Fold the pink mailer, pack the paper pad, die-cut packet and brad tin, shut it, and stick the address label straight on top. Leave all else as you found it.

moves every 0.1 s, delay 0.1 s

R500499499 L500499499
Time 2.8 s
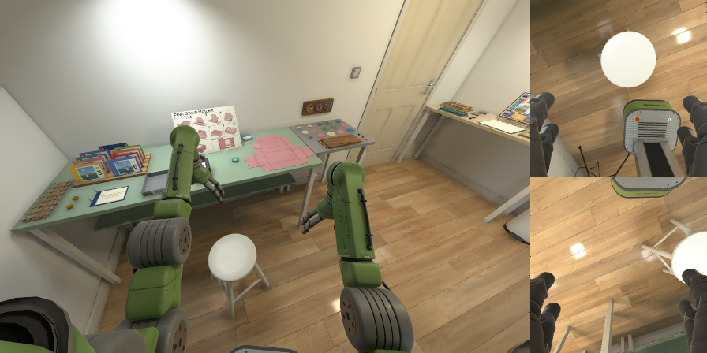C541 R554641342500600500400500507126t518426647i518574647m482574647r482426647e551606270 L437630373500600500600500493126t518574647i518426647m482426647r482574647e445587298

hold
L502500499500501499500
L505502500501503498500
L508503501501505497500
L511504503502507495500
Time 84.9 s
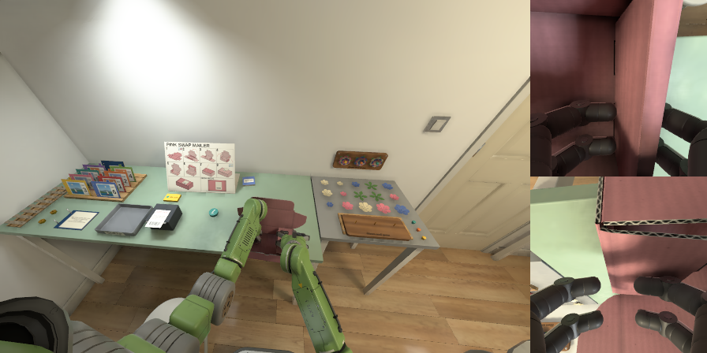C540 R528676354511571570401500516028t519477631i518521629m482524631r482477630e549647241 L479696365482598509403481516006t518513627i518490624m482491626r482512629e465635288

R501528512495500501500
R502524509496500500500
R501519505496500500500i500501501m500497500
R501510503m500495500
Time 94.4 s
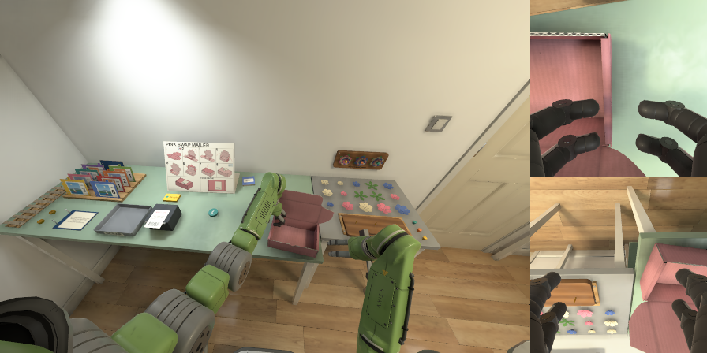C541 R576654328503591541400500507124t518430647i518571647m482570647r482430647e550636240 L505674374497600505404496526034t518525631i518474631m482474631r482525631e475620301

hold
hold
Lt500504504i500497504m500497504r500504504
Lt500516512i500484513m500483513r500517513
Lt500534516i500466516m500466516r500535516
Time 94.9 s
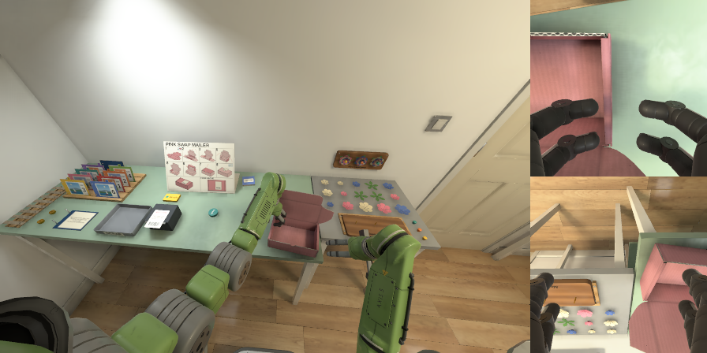C541 R576654328503591541400500507126t518425647i518574647m482574646r482426647e550636240 L505674374497600505404496526039t518527634i518472634m482472634r482528633e475620301

Lt500536511i500463511m500463511r500537511
Lt500528503i500470502m500471502r500529503
Lt500517499i500484499m500484499r500516499
hold
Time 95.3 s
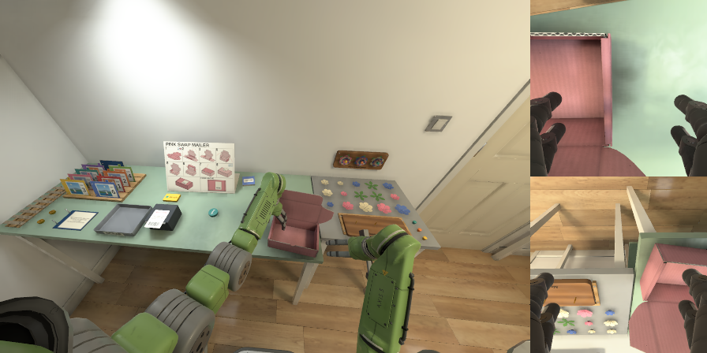C541 R576654328503591541400500507126t518425647i518574647m482574646r482426647e550636240 L505674374497600505404496526122t519568648i518430647m482430647r482570647e475620301

hold
L493498499500494500500t500497500i500502500m500502500r500498500
L485497499500487500500t500490500i500508500m500508500r500492500
L476495500500480500500t500488500i500512500m500511500r500488500
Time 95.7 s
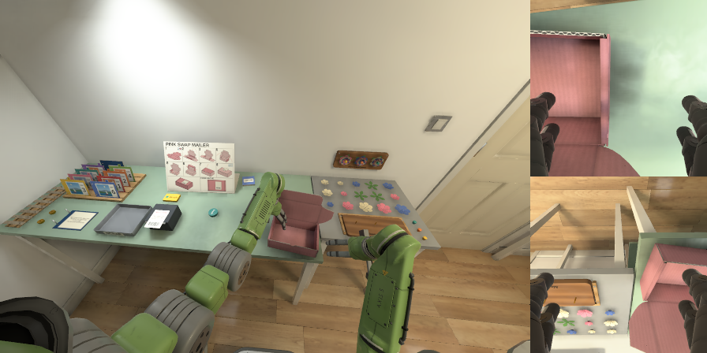C541 R576654328502591541400500507126t518425647i518574647m482574646r482426647e549636240 L503674374497600504402496520126t519572647i518428647m482428647r482572647e475620300

L469494500500474500500t500490500i500511500m500510500r500489500
L465493501500470500500t500493499i500509499m500510499r500491499
L464494501500469500500t500495500i500504500m500503500r500496500
L465493501500469501500i500503500m500503500r500497500
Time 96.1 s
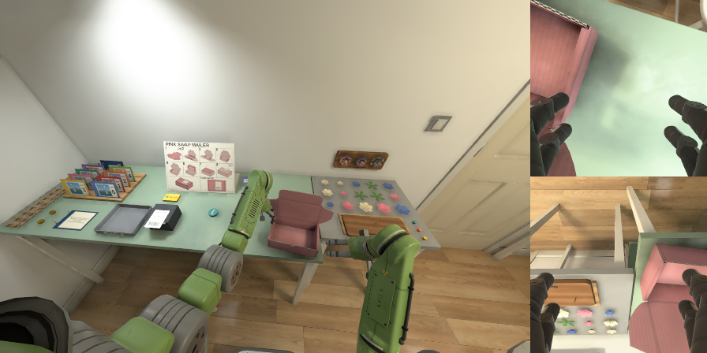C541 R576654328502591541400500507126t518425647i518574647m482574646r482426647e550636240 L491672374496600503402497481100t519558647i518442647m482442647r482558646e470622300

L464493501500469501500t500502501i500507501m500506501r500493501
L464493501500469501500t500503500i500501500m500501500r500499500
L464493501500469501500t500500499i500502500m500501500r500498500
L465493501500469502500t500491500i500511500m500510500r500489500
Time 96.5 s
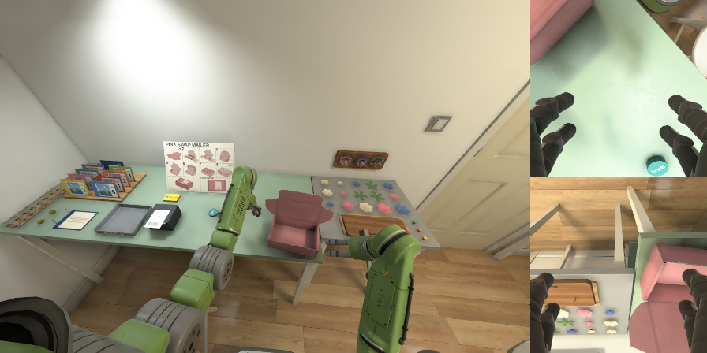C541 R576654328502591541400500507126t518425647i518574647m482574646r482426647e550636240 L475669375494600501421496439098t519559647i518446647m482445647r482555647e463623301

L465493501501469502500t500497500i500498500m500499500r500502500
L465494502501470502500
L464495503501470502500i500493499m500494499
L465497505501469502500m500498499
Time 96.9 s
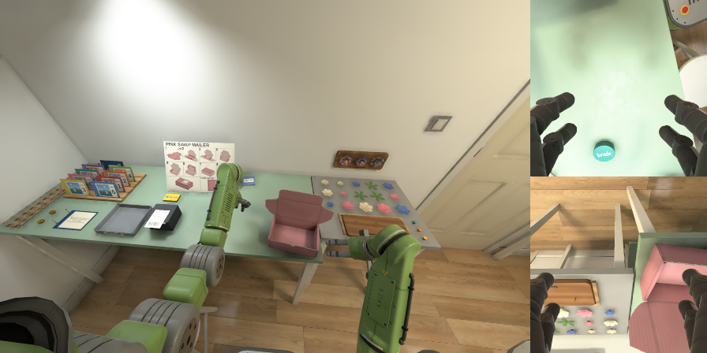C541 R576654328503591541400500507126t518425647i518574647m482574646r482426647e550636240 L460667376492600499457495410094t519555647i518445647m482445647r482555647e458623302

L465499507501469503500
L465499508502470503500
L465499508502470503500
L466499507502470503500
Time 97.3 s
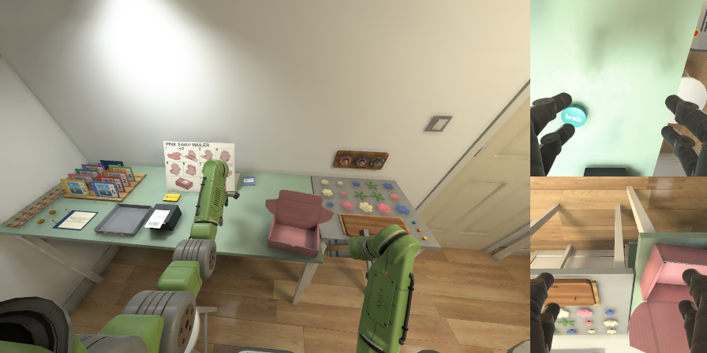C541 R576654328503591541400500507126t518425647i518574647m482574646r482426647e550636240 L445666379490599496502496400096t519556647i518444646m482444647r482556647e452621306

L468499507502471503500
L475499505502477503500
L482499503502485502500
L492499501501493501500
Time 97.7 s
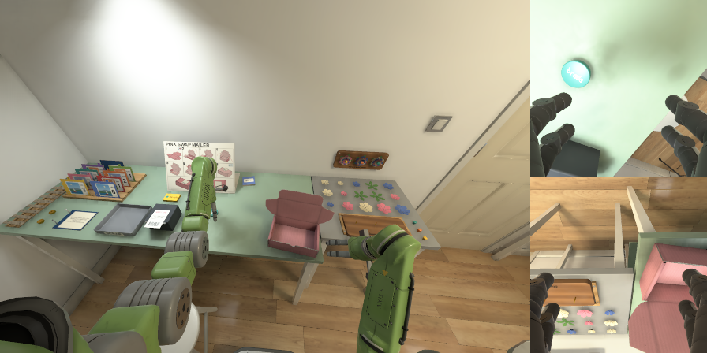C541 R576654328503591541400500507126t518425647i518574647m482574646r482426647e550636240 L433666383488599494539499408096t519556647i518444646m482444647r482556647e446618310

L498499500
L500499499501500500500
hold
hold
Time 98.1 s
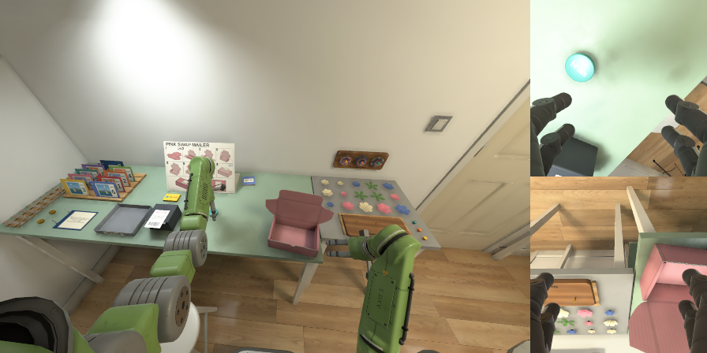C541 R576654328503591541400500507126t518425647i518574647m482574646r482426647e550636240 L431666383488599495543500410096t519556647i518444646m482444647r482556647e445617311

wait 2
L501499499
hold
L501499498
hold
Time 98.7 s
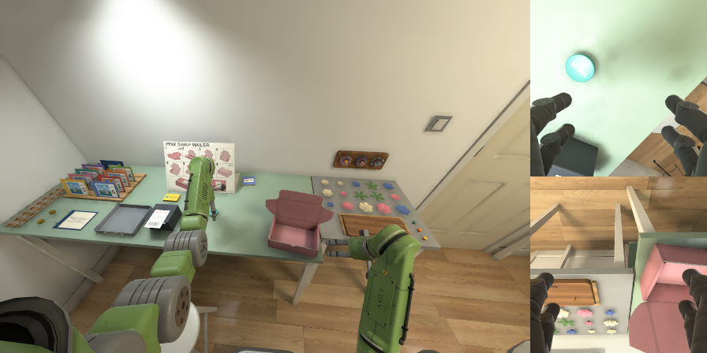C541 R576654328503591541400500507126t518425647i518574647m482574646r482426647e550636240 L431666383488599495542500409096t519556647i518444646m482444647r482556647e445618310

hold
hold
B504498497
B513491489
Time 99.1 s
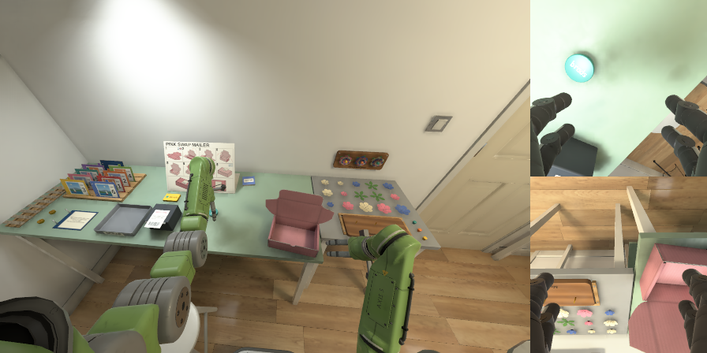C541 R576654328503591541400500507126t518425647i518574647m482574646r482426647e550636240 L431666383488599495543500409096t519556647i518444646m482444647r482556647e445618310

B526483480
R504502503499500500500 B535476473
B537475471
B532478474
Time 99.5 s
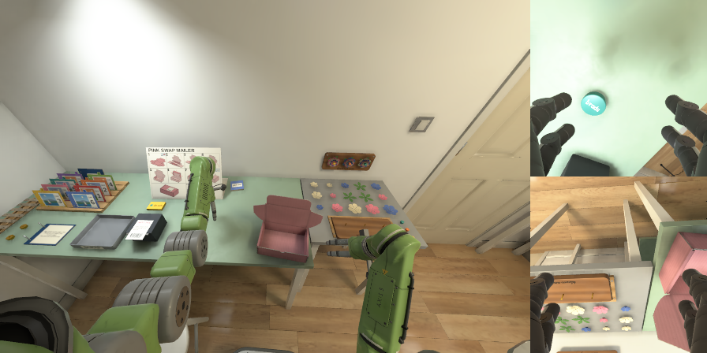C540 R577653328503591541400500507126t518425647i518574647m482574646r482426647e550636240 L432666384488599495542501409096t519556647i518444646m482444647r482556647e444618309

B521485483
B509495492
B507504493
R493495493 B516512486
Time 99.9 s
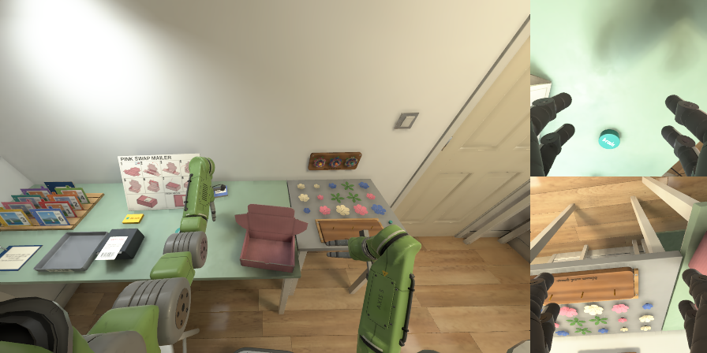C541 R574654326502592540400499507126t518425647i518574647m482574646r482426647e547635237 L430666381487599494543500410096t519556647i518444646m482444647r482556647e442618307

B529517477
B539521469
B547522464
B550523462
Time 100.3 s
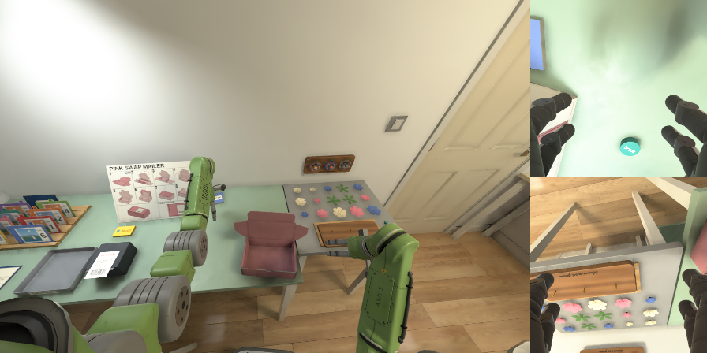C540 R576653329503591541400500507126t518425647i518574647m482574646r482426647e552636241 L432666384488599495542501409096t519556647i518444646m482444647r482556647e446618309

B548523462
B543522465
B535519471
B526514478
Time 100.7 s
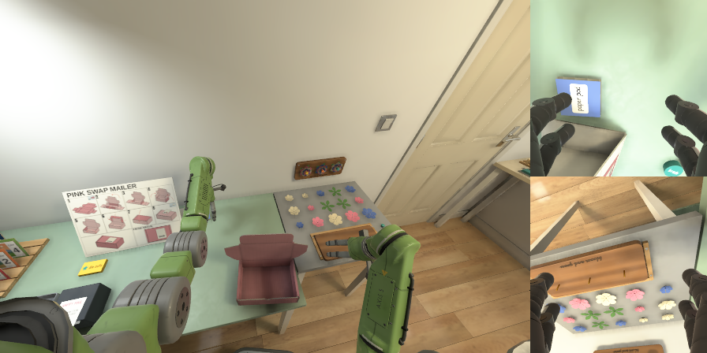C541 R576654327503592540400500507126t518425647i518574647m482574646r482426647e551635237 L432667382488599494543500410096t519556647i518444646m482444647r482556647e446618306

B515508487
hold
hold
hold
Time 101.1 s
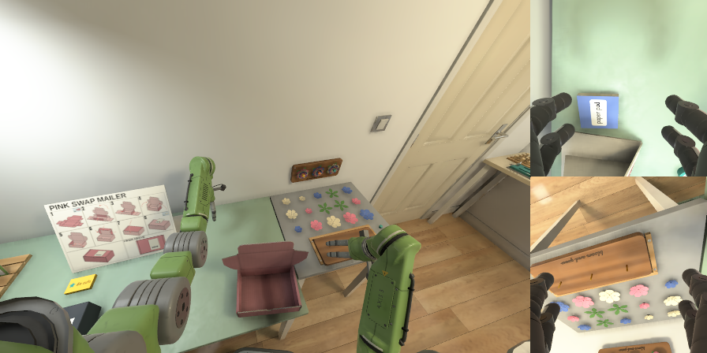C541 R576654326503592540400500507126t518425647i518574647m482574646r482426647e550635238 L432667382488599494543500409096t519556647i518444646m482444647r482556647e446618308

hold
hold
hold
hold
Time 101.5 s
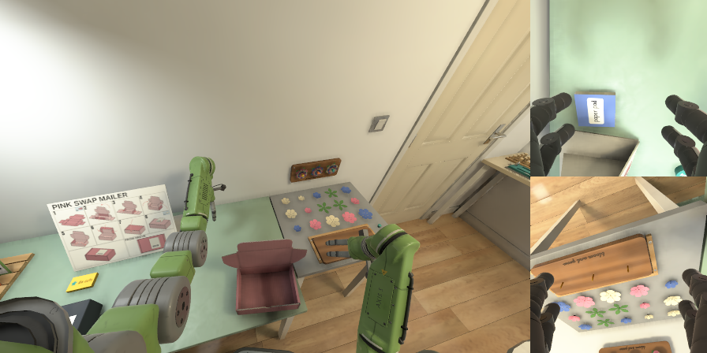C541 R576654328503591541400500507126t518425647i518574647m482574646r482426647e550636241 L431666383488599495542500409096t519556647i518444646m482444647r482556647e445618311

hold
hold
hold
R500503499e501504502 L500502498e500503501
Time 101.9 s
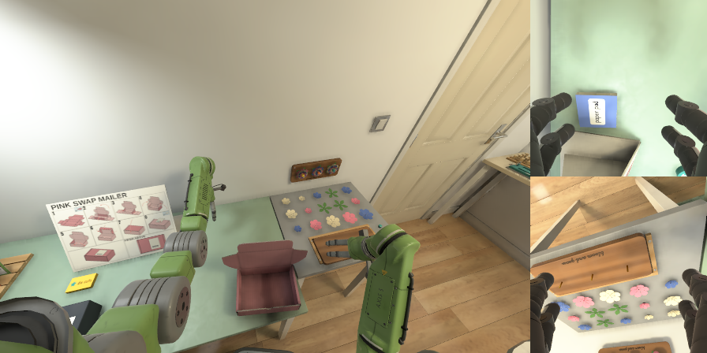C541 R576654327503591540400500507126t518425647i518574647m482574646r482426647e550635240 L431666383488599495543500409096t519556647i518444646m482444647r482556647e445618310

R500510500e501510502 L500510499e500509501
R500515500e501515501 L500515500e500514501
R500513500e500514501 L500512500e500512501
R500506499 L500505499e500506501
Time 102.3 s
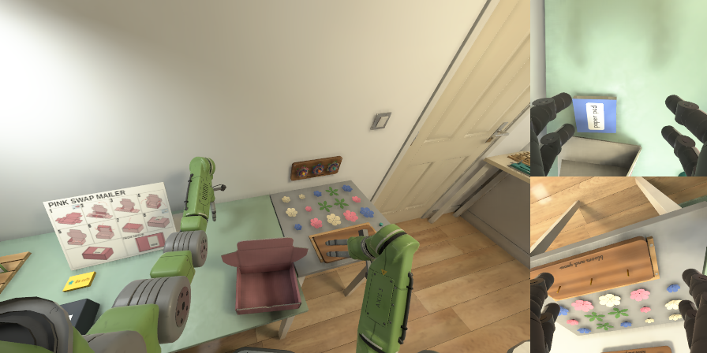C541 R576654328503591540400500507126t518425647i518574647m482574646r482426647e550635240 L431667383488599495542500409096t519556647i518444646m482444647r482556647e445617310

hold
hold
hold
hold
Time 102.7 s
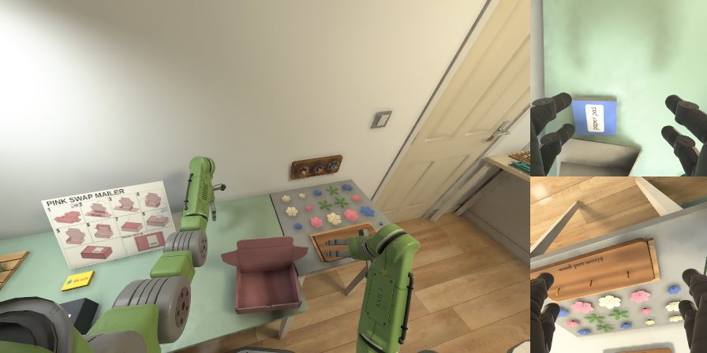C541 R576654328503591541400500507126t518425647i518574647m482574646r482426647e550636240 L431666383488599495543500409096t519556647i518444646m482444647r482556647e445618310

L489502501
L476504502
L463506503
L456509504500500500500
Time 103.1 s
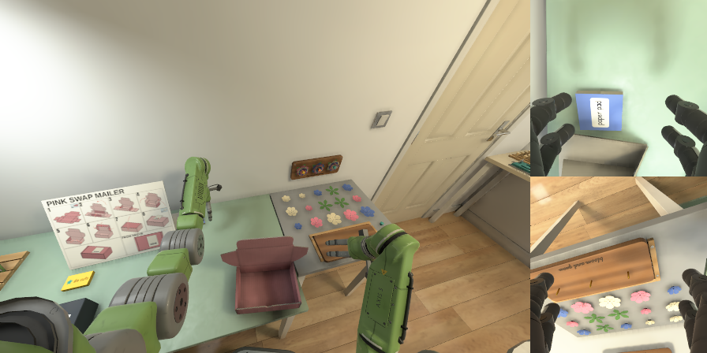C541 R576654328503591540400500507126t518425647i518574647m482574646r482426647e550636240 L424668384488599494542500409096t519556647i518444646m482444647r482556647e443617311

L464519503
L478528501
L491532500
L498529500t500496500i500503500m500503500r500498500
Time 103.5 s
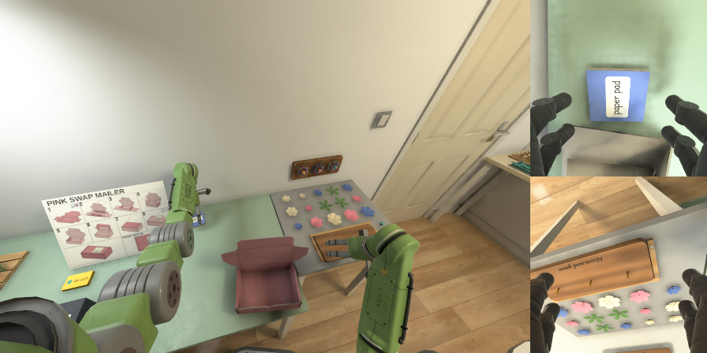C541 R576654328503591540400500507126t518425647i518574647m482574646r482426647e550636240 L412677385488599494543499410096t519556647i518444646m482444647r482556647e436613314

L501523499t500491500i500509500m500508500r500493500
L501516498t500488500i500513500m500512500r500489500
L501508498i500506500m500510500r500489500
Lt500502500i500505500m500505500r500496500
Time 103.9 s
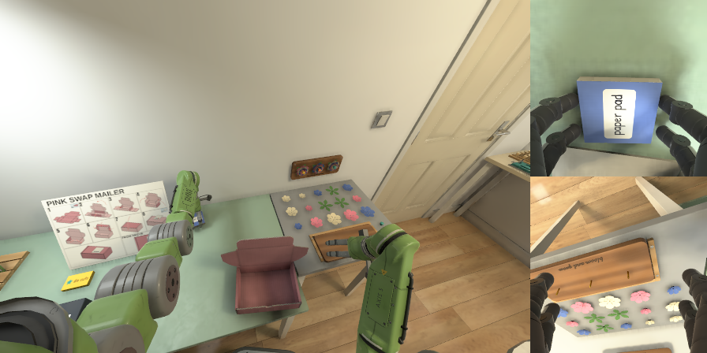C541 R576654328503591540400500507126t518425647i518574647m482574646r482426647e550636240 L411686386488599494543500410078t519546647i518452646m482453647r482548647e435613314

Lt500507500i500501501m500501500
Lt500502500i500509500m500508500r500494500
Lt500494500i500515500m500515499r500486499
Lt500489499i500520498m500519498r500481498
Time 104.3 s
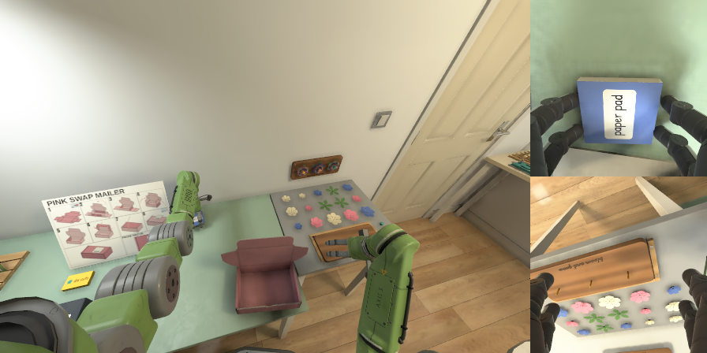C541 R576654328503591540400500507126t518425647i518574647m482574646r482426647e550636240 L411686386488599495543501410080t519550647i518454646m482455647r482547647e435613314

hold
Lr500481498
L501500497t500493500
L501495498
L501487498
L501472498
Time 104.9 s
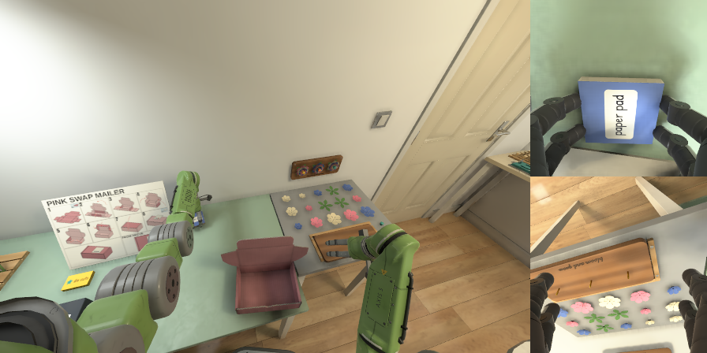C541 R576654328503591540400500507126t518425647i518574647m482574646r482426647e550636240 L411686386488599495543500410075t519547647i518456646m482457646r482546647e435613314

L502462496500501500500t500485499i500522498m500516498r500481498
L507455489502505500500
L513456480504509500500
L520461469506514500500t500487499i500521497r500482497
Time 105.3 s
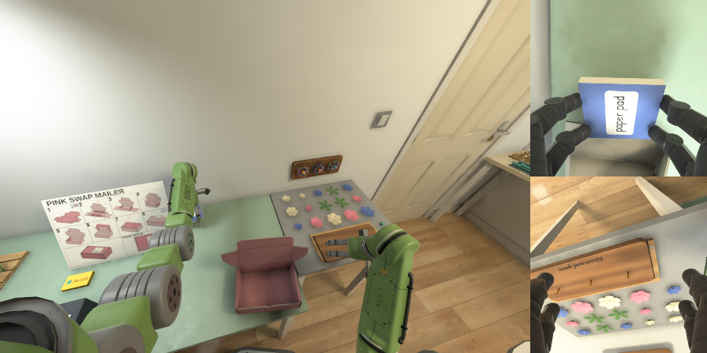C541 R576654328503591540400500507126t518425647i518574647m482574646r482426647e550636240 L412672384487599496540502408074t519547647i518457647m482462646r482541647e436617310

L526466460507517500500t500488499i500520497m500515497r500483497
L529470456508519501500i500519498m500514498r500484498
L529470456509520502500t500489499m500513498r500485498
L529471455508520503500i500518498
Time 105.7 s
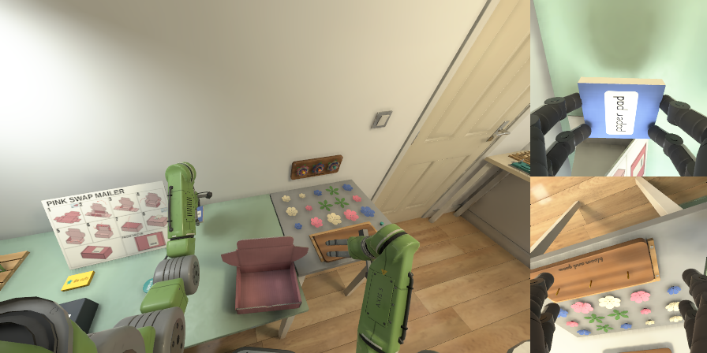C541 R576654328503591540400500507126t518425647i518574647m482574646r482426647e550636240 L422657369487599511517513402074t519547647i518457647m482462646r482541647e442629294

L529471456508520503500m500512498r500486498
L529471456508520504500t500490499i500517498
L529471456509520505500m500511498r500487498
L528473455508520505500t500490500i500516499
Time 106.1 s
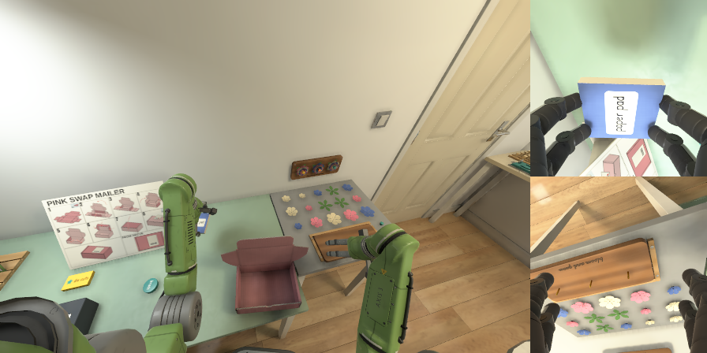C541 R576654328503591540400500507126t518425647i518574647m482574646r482426647e550636241 L434645351488595529487527405075t519547646i518457647m482462646r482541647e448633273

L526476453507519506500t500491500m500510499r500488499
L523483450505519506500i500515499m500509499
L519490447503519505500m500510499
L516495444501519505500t500490500i500516498r500487499
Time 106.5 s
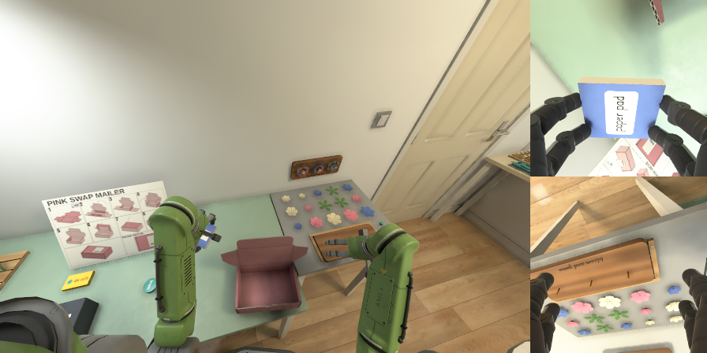C541 R576654328503591540400500507126t518425647i518574647m482574646r482426647e550636241 L445635332490590543458535416075t519548646i518456647m482462647r482541646e451634252

L516499444500519506500m500511498
L518503447499519506500
L521506454497519506500i500517498
L530513470494520506500t500489500m500512498r500486498
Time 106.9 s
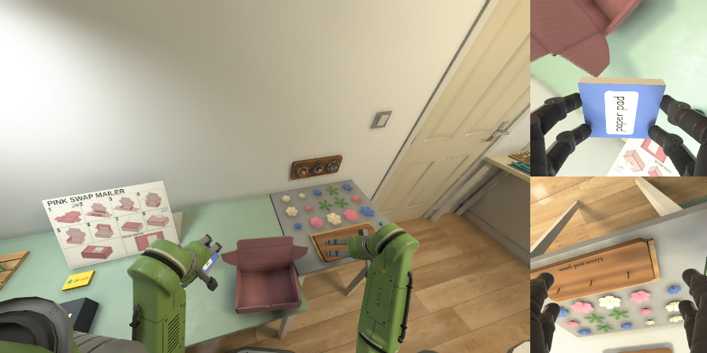C541 R576654328503591540400500507126t518425647i518574647m482574646r482426647e550636241 L453634309495588546434532432075t519548647i518457647m482463647r482541647e448635229

L539521486492520507500i500518498r500485498
L546526498490519507500t500488500
L549528504489519507500m500513498r500484498
L551529505488519506500i500519498
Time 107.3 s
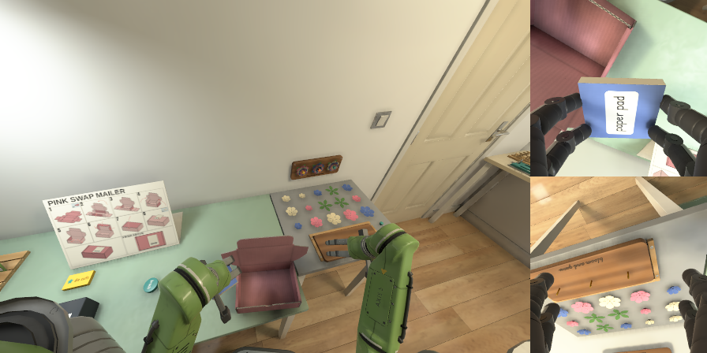C540 R576654328503591541400500507126t518425647i518574647m482574646r482426647e550636241 L468642302498592538415518451075t519548647i518457647m482463647r482541647e440633227

L551528505489520504500t500487499m500514497r500483497
L550528504489520503500i500520497m500515497
L546530505490519503500
L536534507492515501500
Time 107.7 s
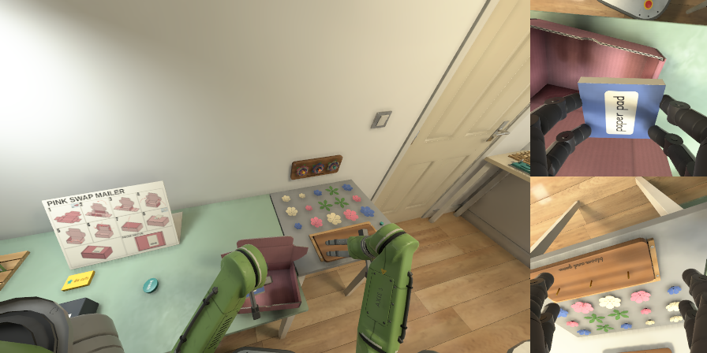C541 R576654328503591540400500507126t518425647i518574647m482574646r482426647e550636241 L490655303498597522403503476074t519547647i518457647m482462647r482541647e446632240

L525539508495510500500
L512543507497505500500t500488500i500519498m500514498r500484498
L503543505499502499500
L499537503
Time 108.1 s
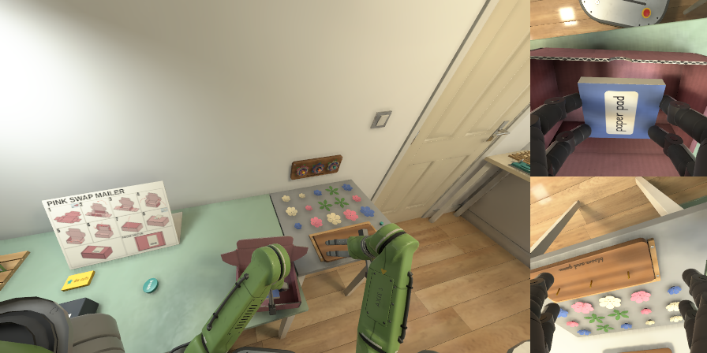C541 R576654328503591540400500507126t518425647i518574647m482574646r482426647e550636241 L501672306498599514400499491074t519547647i518457647m482462647r482541647e452640247

L499528501
L499518500t500487499i500521497m500515497r500483497
L499510500
L499506499t500486499i500521497m500516497r500481497
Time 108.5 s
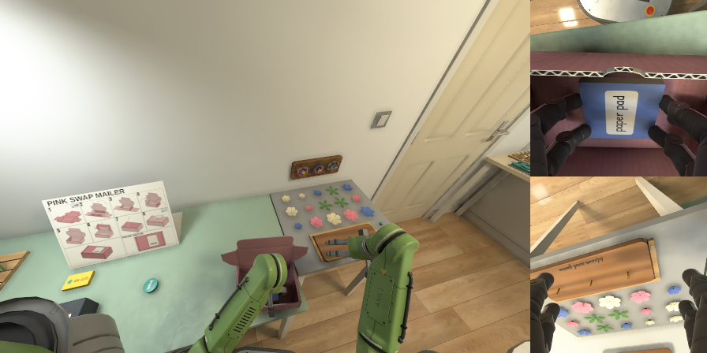C541 R576654328503591540400500507126t518425647i518574647m482574646r482426647e550636241 L501684307499599514400500492074t519547647i518457647m482463646r482541646e451646246

hold
L499505500
hold
L500500500500500500500
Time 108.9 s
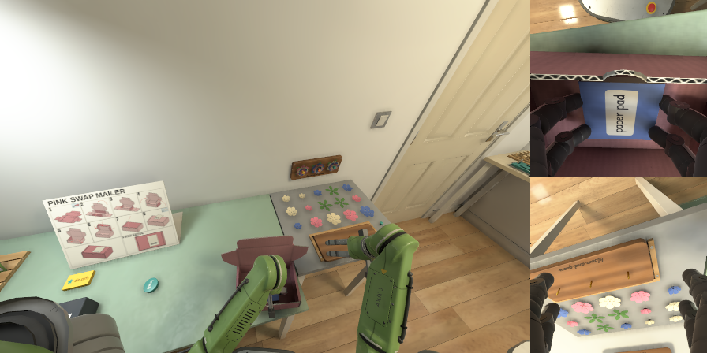C540 R576654328503591541400500507126t518425647i518574647m482574646r482426647e550636241 L502684307499599515400500492074t519547647i518457647m482462646r482541646e451646246

hold
hold
L499500500
hold
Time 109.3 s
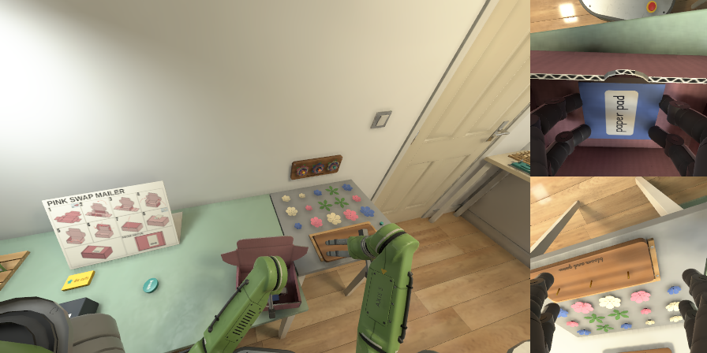C541 R576654328503591540400500507126t518425647i518574647m482574646r482426647e550636241 L502684307499599516400500492074t519547647i518457647m482462646r482541646e450646245

L500500499500500500500
hold
hold
hold
hold
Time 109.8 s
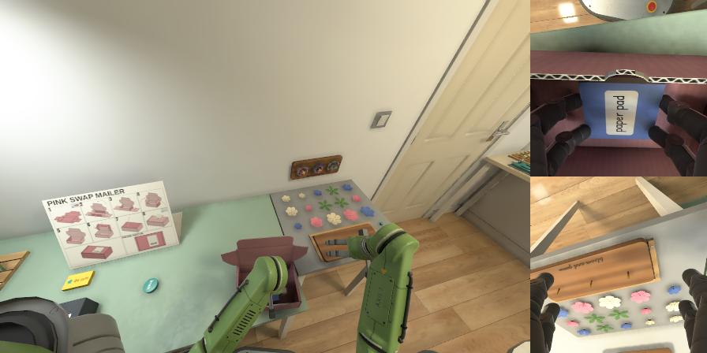C541 R576654328503591540400500507126t518425647i518574647m482574646r482426647e550636241 L502684307499599516400500492074t519547647i518457647m482462646r482541646e450646245

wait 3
Lt500488499i500519498m500514498r500484498
Lt500495500i500508500m500506500r500493500
Lt500501500i500499500m500499500r500501500
Lt500501500i500499500
Lt500502500i500499500m500497500r500502500
Lt500502500i500498500r500503500
Lt500504500i500495500m500494500r500506500
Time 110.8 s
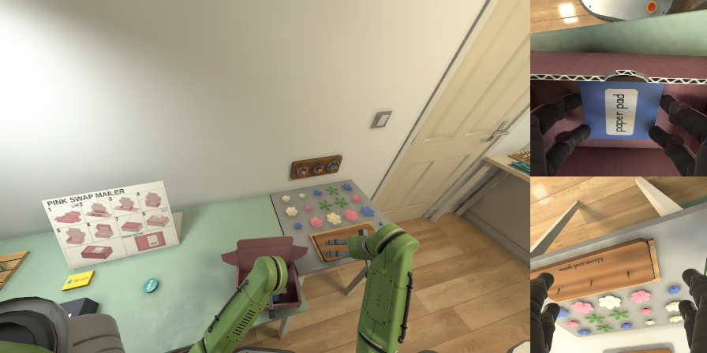C541 R576654328503591540400500507126t518425647i518574647m482574646r482426647e550636241 L502684307499599516400500492079t519549647i518455647m482461646r482542646e450646245

Lt500507500i500491500m500486500r500512500
Lt500504500
Lt500501500
Lm500496500r500502500
